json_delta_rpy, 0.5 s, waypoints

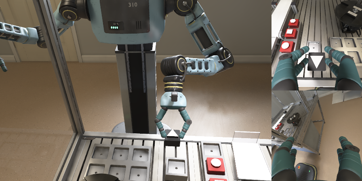R 381 -503 1040, 72 38 -58, 21 -92 -34, 112, tips 19 -66 131, 19 66 131, -19 66 131, -19 -66 131. L 531 196 918, 69 0 -73, 1 -100 1, 38, tips 19 27 131, 19 -27 131, -19 -30 131, -19 30 132. Camera 1082 181 1501, -79 -13 -59, -12 99 -6

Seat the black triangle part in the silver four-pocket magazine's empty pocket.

{"right": {"position": {"x": 0.0, "y": 0.2, "z": 0.2}, "rotation": {"roll": -0.1, "pitch": 0.0, "yaw": -0.1}}, "left": {"position": {"x": -12.4, "y": 121.4, "z": -4.7}, "rotation": {"roll": 0.3, "pitch": 0.1, "yaw": 0.2}, "thumb": {"thumb_x": 0.0, "thumb_y": 0.2, "thumb_z": -0.1}, "index": {"index_x": 0.0, "index_y": -0.1, "index_z": 0.0}, "middle": {"middle_x": 0.0, "middle_y": 19.5, "middle_z": -5.1}, "ring": {"ring_x": 0.0, "ring_y": -19.6, "ring_z": -5.1}}}
